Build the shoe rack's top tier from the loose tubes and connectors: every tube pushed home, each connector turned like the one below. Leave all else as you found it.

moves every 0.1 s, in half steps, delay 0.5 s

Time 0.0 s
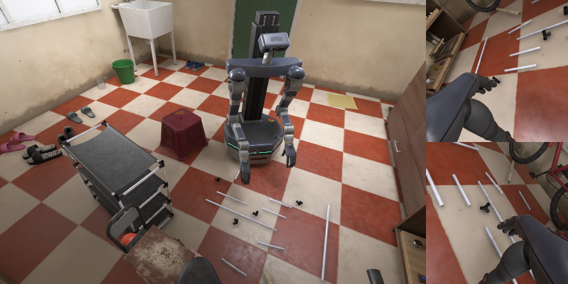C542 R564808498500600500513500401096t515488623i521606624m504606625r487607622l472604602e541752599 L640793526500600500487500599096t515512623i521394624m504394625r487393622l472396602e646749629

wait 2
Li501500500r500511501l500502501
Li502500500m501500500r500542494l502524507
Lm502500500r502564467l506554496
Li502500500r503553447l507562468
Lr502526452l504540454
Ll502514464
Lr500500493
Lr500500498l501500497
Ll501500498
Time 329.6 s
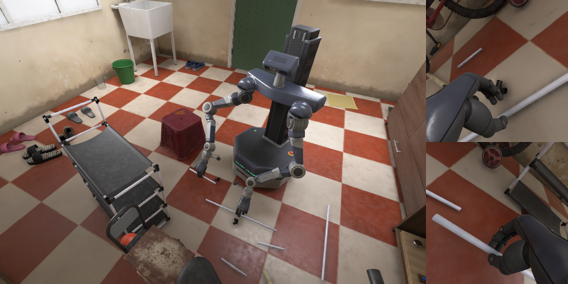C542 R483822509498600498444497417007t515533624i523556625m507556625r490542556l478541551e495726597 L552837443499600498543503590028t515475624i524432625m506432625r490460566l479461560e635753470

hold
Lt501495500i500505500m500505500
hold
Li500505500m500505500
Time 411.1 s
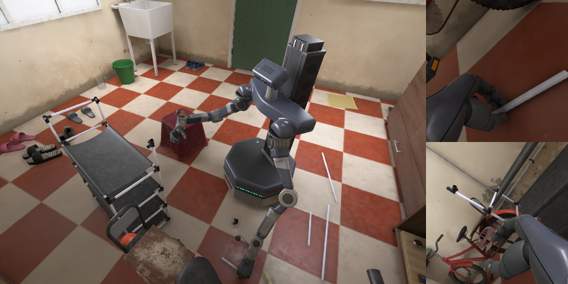C542 R454717495559492419419505441034t515522625i524571626m507571625r490540566l478539559e509740592 L547844352499600497552503585009t515468625i525445627m507443626r490460566l478461560e603737408

Ll500500498
L501500502r500500497l500500498
hold
L500502500r500499497l500499498
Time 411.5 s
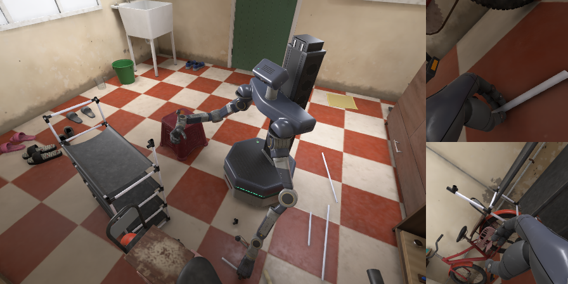C542 R454717495559492419419505441034t515522625i524571626m507571625r490540566l478539559e509740592 L547845351499600497552503585007t515466625i525445626m506443625r490460564l479461558e603737408

hold
hold
Lt502487496r499499498l500499498
hold
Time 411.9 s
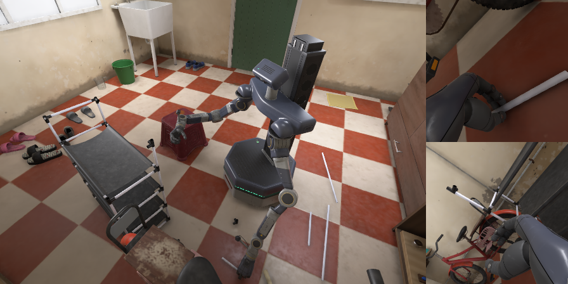C542 R454717495559492419419505441034t515522625i524571626m507571625r490540566l478539559e509740592 L547845352498600497552503585007t515466625i525445626m506443626r490460560l479461555e603737408

hold
R508514483500502496500t500501500i500499500m500499500 L501494502
R516530467502502490500 L501484502r500498499l500499499
R522536460502502488500 L500472500
R520534461501502487500 L500462500
R518534462503502486500 L498452501
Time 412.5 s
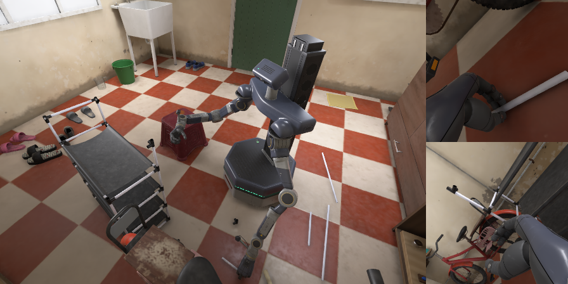C542 R454717495559492419419505441034t515522625i524571626m507571625r490540566l478539559e509740592 L547845351498600497552503585007t515466625i525445626m506443625r490458556l478459551e603737408

R518536462503504488500e509510490 L496446506
R520536461502504488500e508512488 L489440515505500502500
R518534462502502488500 L482436525511502504500
R518536462502502488500 L473438538520502507500
